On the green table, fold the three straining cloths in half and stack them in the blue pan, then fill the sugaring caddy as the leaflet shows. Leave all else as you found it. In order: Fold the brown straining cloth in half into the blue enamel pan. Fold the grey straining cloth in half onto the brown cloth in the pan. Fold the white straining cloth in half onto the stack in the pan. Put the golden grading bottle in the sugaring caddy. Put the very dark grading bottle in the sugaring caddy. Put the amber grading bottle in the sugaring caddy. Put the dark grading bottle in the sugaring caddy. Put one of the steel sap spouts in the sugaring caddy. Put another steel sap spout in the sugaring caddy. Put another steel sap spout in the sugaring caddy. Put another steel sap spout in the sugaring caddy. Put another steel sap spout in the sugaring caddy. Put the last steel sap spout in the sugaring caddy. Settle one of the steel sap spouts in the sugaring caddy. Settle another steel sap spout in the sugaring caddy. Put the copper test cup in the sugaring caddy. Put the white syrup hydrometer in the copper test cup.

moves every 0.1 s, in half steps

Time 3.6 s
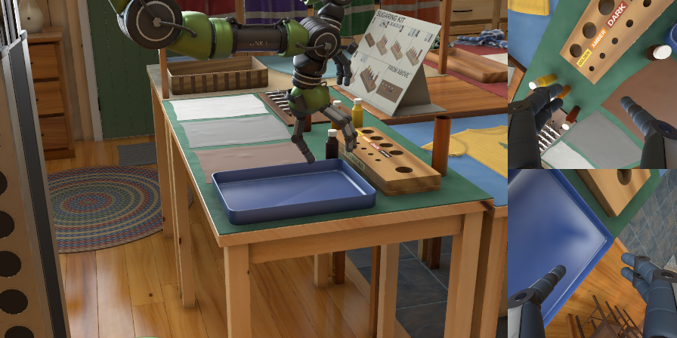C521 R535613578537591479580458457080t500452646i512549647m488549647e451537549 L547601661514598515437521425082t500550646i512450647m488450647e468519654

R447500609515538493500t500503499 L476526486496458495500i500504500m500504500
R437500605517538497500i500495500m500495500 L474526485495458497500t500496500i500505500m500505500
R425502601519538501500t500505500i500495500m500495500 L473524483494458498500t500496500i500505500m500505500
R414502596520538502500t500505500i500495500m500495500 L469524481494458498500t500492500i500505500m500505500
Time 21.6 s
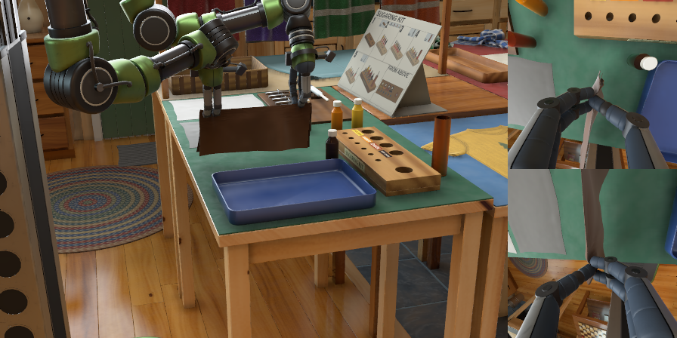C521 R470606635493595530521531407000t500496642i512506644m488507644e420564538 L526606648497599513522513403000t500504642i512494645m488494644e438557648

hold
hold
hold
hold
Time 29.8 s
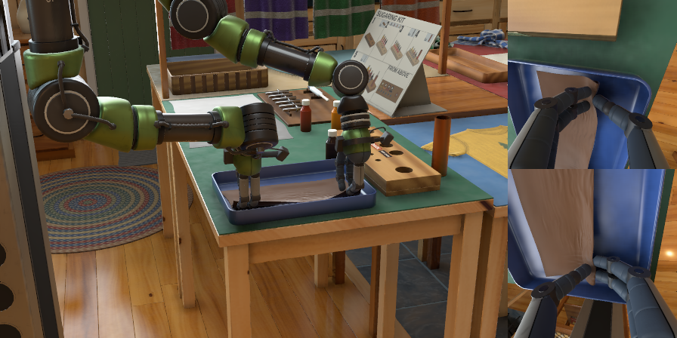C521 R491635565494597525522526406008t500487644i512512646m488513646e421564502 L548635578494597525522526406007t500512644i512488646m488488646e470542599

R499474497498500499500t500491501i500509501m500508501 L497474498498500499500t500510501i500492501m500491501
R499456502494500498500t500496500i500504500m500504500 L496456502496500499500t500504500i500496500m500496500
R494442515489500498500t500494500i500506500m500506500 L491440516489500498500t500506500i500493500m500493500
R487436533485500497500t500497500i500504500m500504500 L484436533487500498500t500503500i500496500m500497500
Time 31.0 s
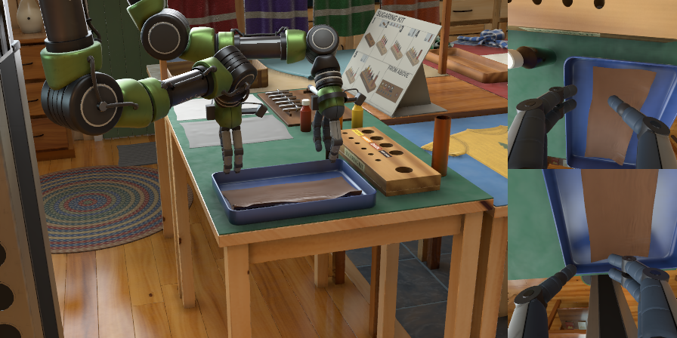C521 R482622591499600503523503403046t500468646i512531647m488531647e429564508 L538622604499600507523507403046t500532646i512469647m488469647e449556614

R468508568489500498500t500498500m500502500 L469508569491500499500
R475506553i500501500 L476508552494500498500
R483504532 L486504531
R491502516 L491502516
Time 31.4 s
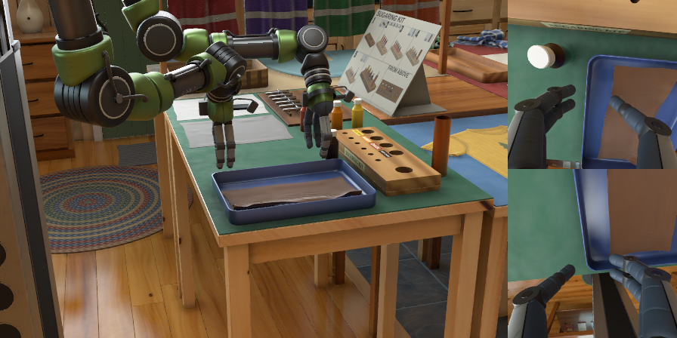C521 R478623600500600498523498403050t500466646i512533647m488533647e432563514 L534623613499600503523503403049t500534646i512468647m488468647e445557617

hold
hold
hold
hold
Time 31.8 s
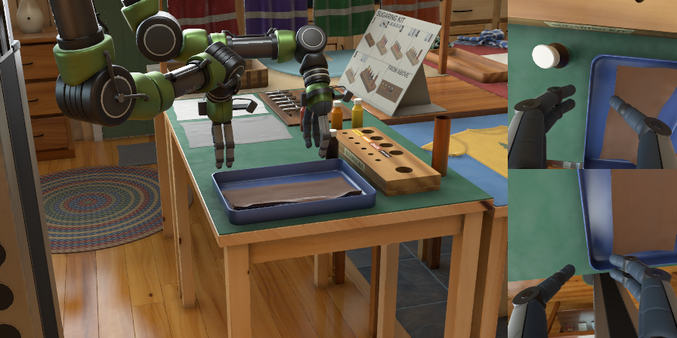C521 R478624601500600498523498403050t500466646i512533647m488533647e432563514 L534624614499600503523503403049t500534646i512468647m488468647e445557617

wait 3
L498498499
hold
hold
B500502500
B499508500
B498517500
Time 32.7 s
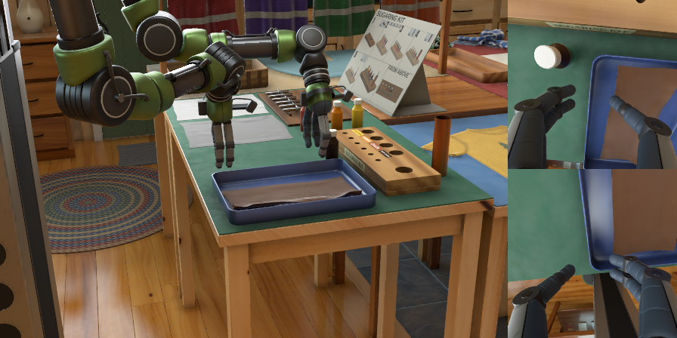C521 R478624602500600499523499403050t500466646i512533647m488533647e432563515 L534624615499600503523503403049t500534646i512468647m488468647e445557619

R496500502498500499500 B497527500
B496536500
B495543500
B495550500
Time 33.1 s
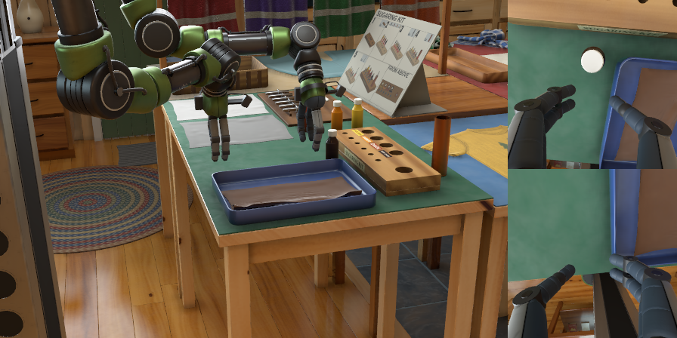C521 R474624615500600498523498403050t500466646i512533647m488533647e429563529 L530624628499600503523503403049t500534646i512468647m488468647e441557632

R499498502 B494556500
B493561500
B493564500
B493567500
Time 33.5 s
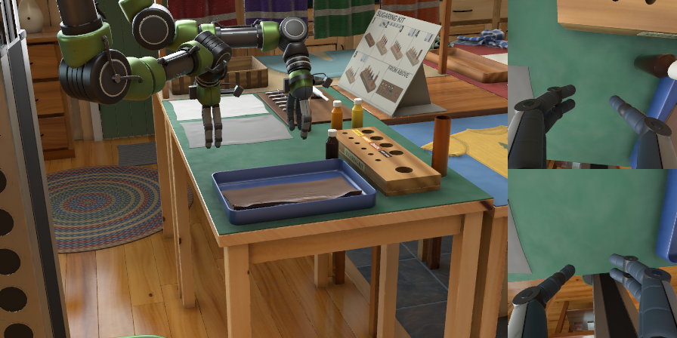C521 R469624639500600498523498403050t500466646i512533647m488533647e423563553 L525624652499600503523503403049t500534646i512468647m488468647e436557656

B493568500
L499500502 B492568500
B493566500
B493563499
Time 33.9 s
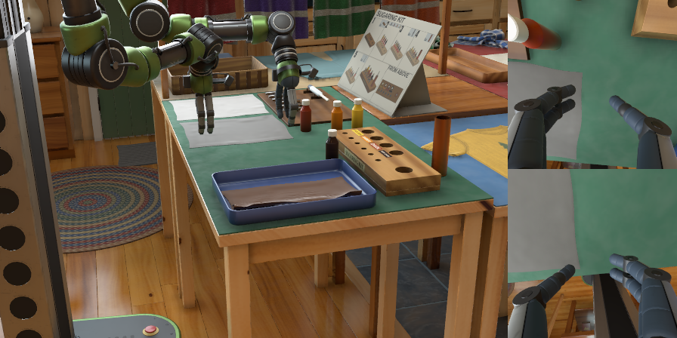C521 R463624667500600498523498403050t500466646i512533647m488533647e417563580 L519624680499600503523503403049t500534646i512468647m488468647e430557683

B494559499
B494553500
B495547500
B496539500
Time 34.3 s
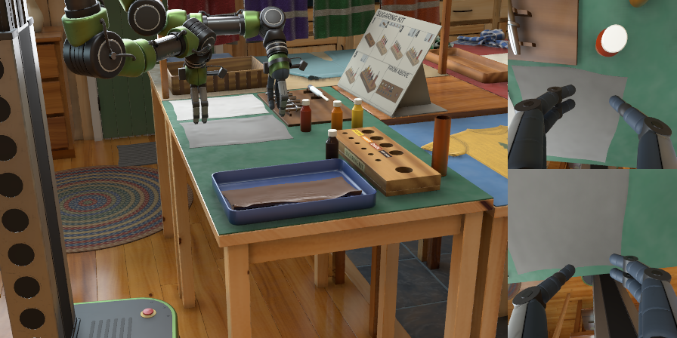C521 R458624689500600498522498403050t500466646i512533647m488533647e412563602 L514624702499600503523503403049t500534646i512468647m488468647e425557705

B497531500
B497522500
B498513500
hold
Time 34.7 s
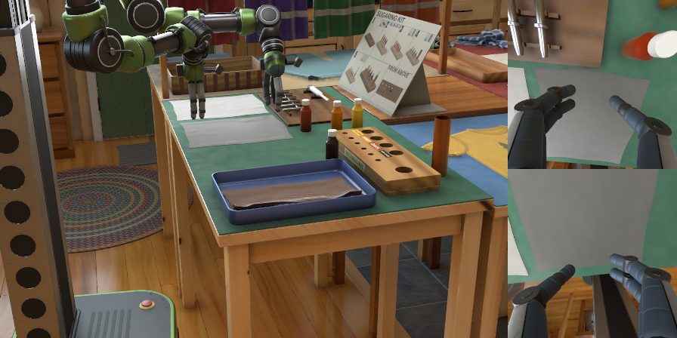C521 R455624699500600498522498403050t500466646i512533647m488533647e409563612 L511624712499600503523503403049t500534646i512468647m488468647e423557715

hold
hold
hold
hold
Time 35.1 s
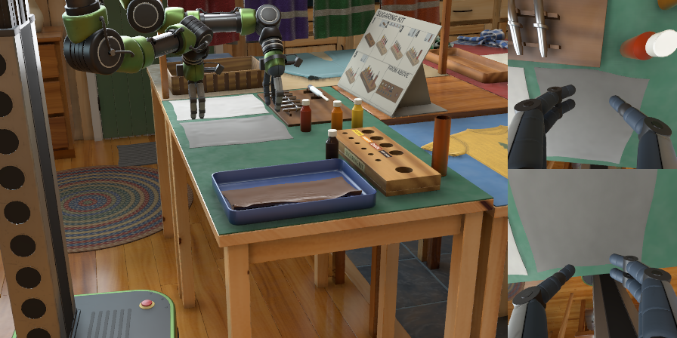C521 R455624698500600498522498403050t500466646i512533647m488533647e409563612 L512624711499600503523503403049t500534646i512468647m488468647e423557715

hold
hold
hold
hold
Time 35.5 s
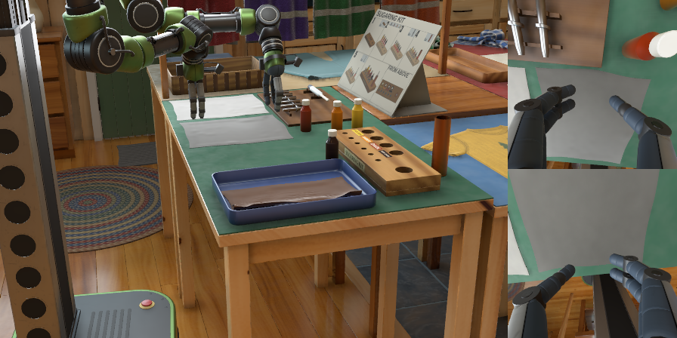C521 R455624699500600498522498403050t500466646i512533647m488533647e409563612 L511624712499600503523503403049t500534646i512468647m488468647e423557715

R498506499 L498506499
R497516501 L498514499
R496528502 L496528499
R495538504 L496536499
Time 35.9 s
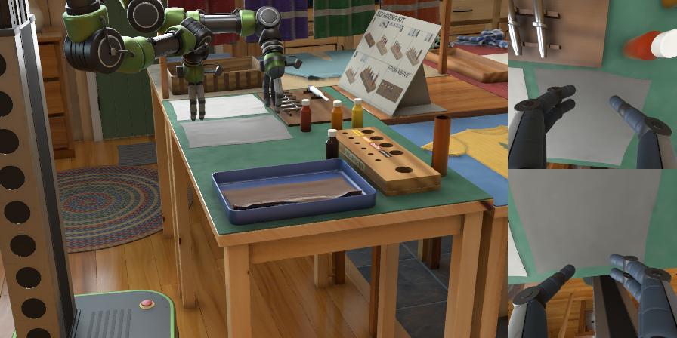C521 R455626699500600498522498403050t500466646i512533647m488533647e410563612 L511626712499600503523503403049t500534646i512468647m488468647e423557715

R494544505 L496544499
R494546505 L496544499
R495544504 L496542499
R496540502 L496538499
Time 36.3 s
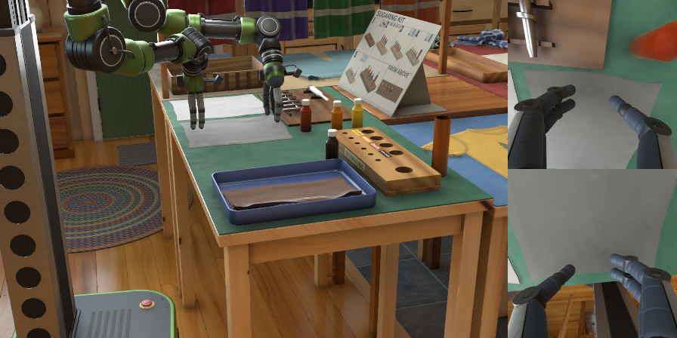C521 R454633700500600498522498403050t500466646i512533647m488533647e410563613 L511632712499600503523503403049t500534646i512468647m488468647e424557715

R496532502 L496532499
R496524502 L496524499
hold
hold
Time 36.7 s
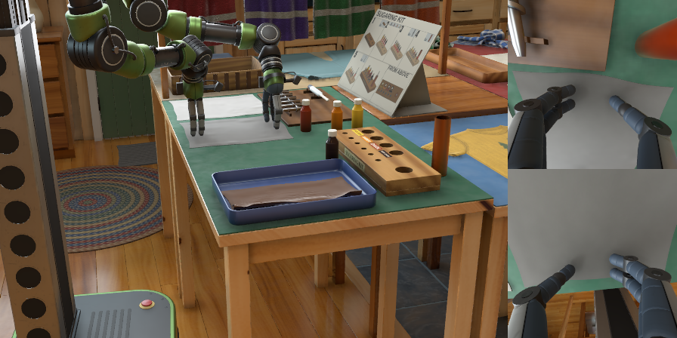C521 R454637700500600498522498403050t500466646i512533647m488533647e411562614 L511637712499600503523503403049t500534646i512468647m488468647e425557715

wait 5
R500498500
hold
hold
R498500499
hold
hold
L498500499
R498504499 L498504499
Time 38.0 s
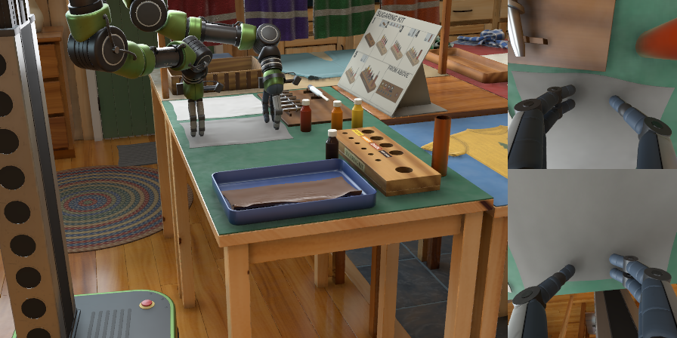C521 R454637701500600498522498403050t500466646i512533647m488533647e411562614 L510637712499600503523503403049t500534646i512468647m488468647e425557715

R498508499 L498506499
R498510499 L498508499
R498510499 L498510499
Lt500501500
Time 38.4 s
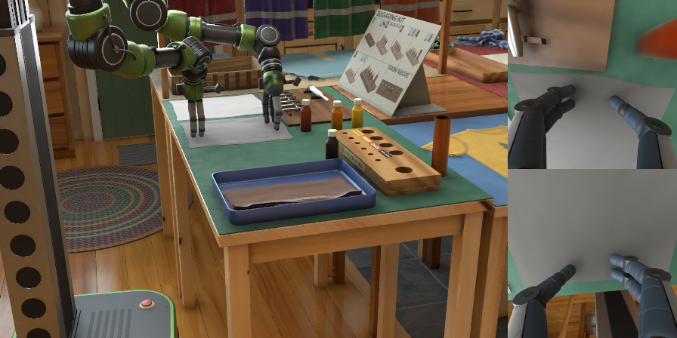C521 R454638701500600498523498403049t500467645i512533647m488533647e411562615 L510638712500600503523503403048t500533645i512468647m488468647e425556715

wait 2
Rt500498501 L499506502t500502501
hold
Lt500503501
Rt500497501m500499500
hold
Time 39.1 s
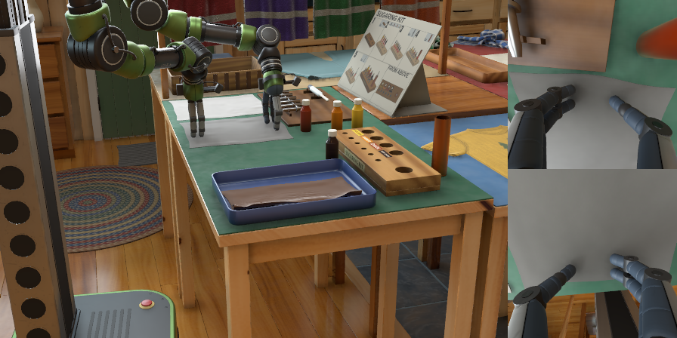C521 R454638701500600499523499403049t500467645i512533646m488533647e411562615 L511638712500600502522502403049t500533645i512468647m488468647e425556716

L498506499
Rt500496501i500499499 Lt500503501
Rt500497501m500498500 Lt500502501
R499506497
Rt500502500i500498500 Lt500498500i500503499m500503499
Rt500509498i500494499m500493499 Lt500493499i500507499m500506499
Rt500518495i500487498m500486497 Lt500485496i500512497m500512497
Rt500527490i500481495m500478494 Lt500477493i500517496m500517496
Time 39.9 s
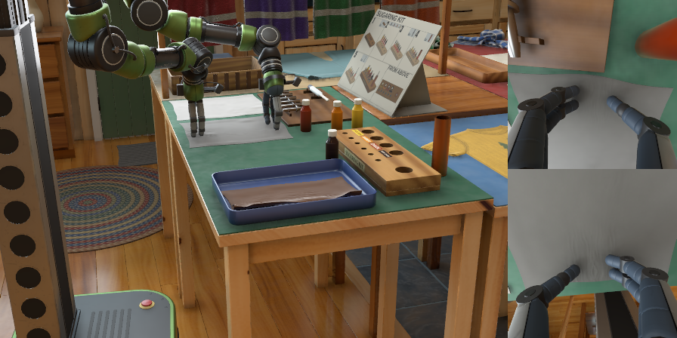C521 R454638700500600498523498403031t500478643i512524645m488529645e411562615 L511638712500600502522502403033t500526643i512476645m488476645e425556715

R497506498t500525491i500481495m500476494 Lt500503501i500500501m500500501
Rt500489504i500506502m500501502 Lt500501502i500501501m500500501
R496502499t500483508i500510505m500509505 L496502499t500508504i500494503m500494503
R497502498m500512505 L496506499t500506503i500495502m500495502
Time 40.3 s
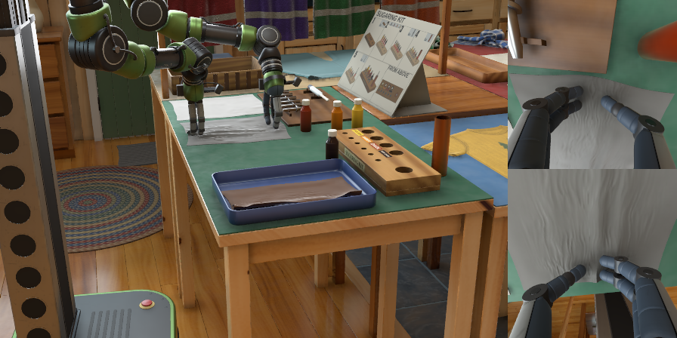C521 R454638701500600498522498403021t500481643i512520645m488519645e411562615 L511638712500600503523503403026t500521644i512478646m488478646e425556715

R498508496t500493504i500505503 Lt500502502i500499501m500500501
Rt500494503m500507503 L497508498t500496499i500505499m500505499
R498510496497500501500t500499501i500500501m500501501 L497508498502500501500t500488496i500511497m500511497
R498508496t500505499i500494499m500494499 Lt500482493i500516495m500517495
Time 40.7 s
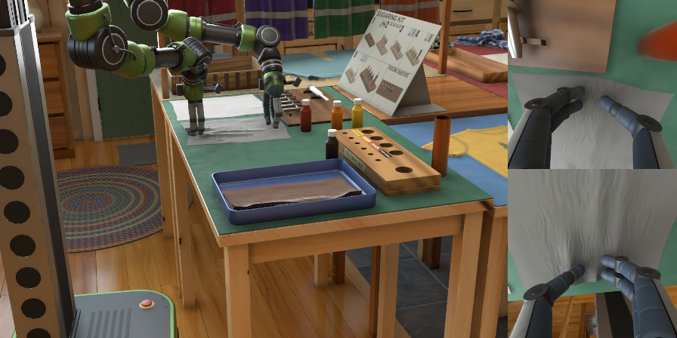C521 R454638701501600498522498403022t500481644i512520646m488520646e411562615 L511639712500600503523503403016t500515642i512483645m488481645e426556715

Rt500512496i500489497m500489497 Lt500479490i500518493m500519493
Rt500517493i500485495m500485495 L497504498502500501500t500487495i500513496m500517495
Rt500522490i500482493m500482493 L497502498t500497501i500505500m500507499
Rt500514494i500486495m500486495 L497502498t500516509i500489506m500489506
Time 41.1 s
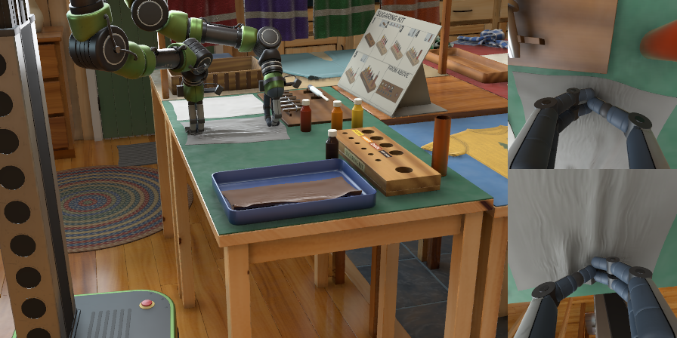C521 R454639700500600497522497403000t500498637i512505641m488509642e411562615 L511639712499600504523504403000t500503638i512494642m488494642e425556715

Rm500489497 L497504498t500513508i500491505m500491505
R498502499t500504500i500496500m500491498 L497508498502500501500t500511506i500490505m500490505
R498506499t500508497i500493498m500488496 L497510501t500504503i500496503m500496503
Rt500508497 L497508501t500496499i500503500m500503500
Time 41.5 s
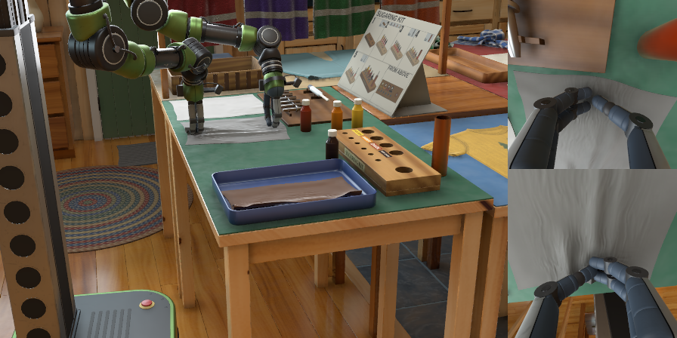C521 R454639700501600497522497403000t500498639i512504642m488508644e411562615 L511639712499600505523505403000t500508643i512491644m488491644e426556715

R498508499498500499500t500511494i500490495m500485494 Lt500488494i500510496m500510496
Ri500490496 Lt500482490i500515493m500515493
Rt500512493i500489495m500484493 L497506498t500483490i500516493m500516493
R498506499t500513493m500483493 Lt500487493
